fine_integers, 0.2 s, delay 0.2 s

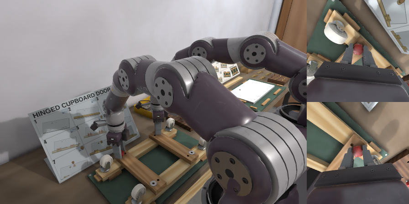R 569 -114 65, 1 1 -100, 77 -63 0, 30. L 570 109 65, 0 0 -100, 54 -84 0, 30. Base. Camera 4 435 636, 65 -60 -47, -69 -72 -3
56938,-11441,6539,-28362,-13441,-129,2953,56982,10925,6494,-30103,-8859,61,2970,0,0,0

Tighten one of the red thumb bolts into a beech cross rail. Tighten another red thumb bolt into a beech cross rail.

57197,-11531,6511,-28589,-12943,-115,4554,57020,11003,6468,-30204,-8457,56,4570,-4,-2,0
